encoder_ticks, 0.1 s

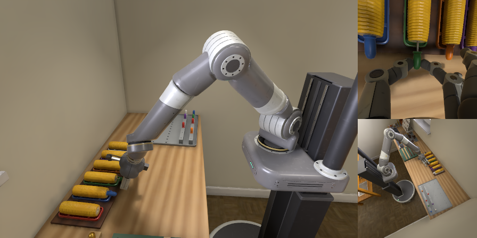R joints -34 45 -27 107 -22 19 118, 670 26 44, 35 -31 -88, -7 -95 31, 11, tips 0 -19 175, 30 95 176, 0 15 177, -30 96 176. Torso joints 810. Base. Camera 413 692 660, 4 -90 -43, -100 -4 1
1656,2558,1736,3268,1799,2268,3391,11,0,-19,175,30,95,176,0,15,177,-30,96,176,810,0,0,2048

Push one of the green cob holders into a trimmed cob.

1677,2562,1755,3246,1773,2282,3402,0,0,-12,173,30,94,176,0,3,172,-30,95,176,810,0,0,2048
